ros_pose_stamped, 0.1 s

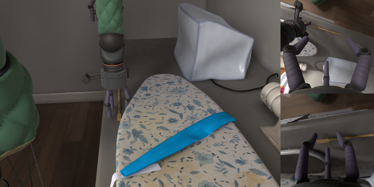R 397 -226 26, 0 0 -100, 36 93 0, 60. L 485 -98 285, 0 0 -100, 0 100 0, 102. Camera -209 -881 504, 67 60 -43, 66 -75 -2
right_pose: {position: {x: 0.3966, y: -0.2263, z: 0.0257}, orientation: {x: -0.184, y: -0.983, z: 0.001, w: 0.002}}
right_gripper: {position: 0.0597}
left_pose: {position: {x: 0.4853, y: -0.0978, z: 0.2846}, orientation: {x: 0.000, y: -1.000, z: -0.001, w: 0.001}}
left_gripper: {position: 0.1020}

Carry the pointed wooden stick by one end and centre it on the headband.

right_pose: {position: {x: 0.3974, y: -0.2261, z: 0.0180}, orientation: {x: -0.186, y: -0.983, z: 0.000, w: 0.002}}
left_pose: {position: {x: 0.4854, y: -0.0977, z: 0.2846}, orientation: {x: 0.000, y: -1.000, z: 0.000, w: 0.001}}
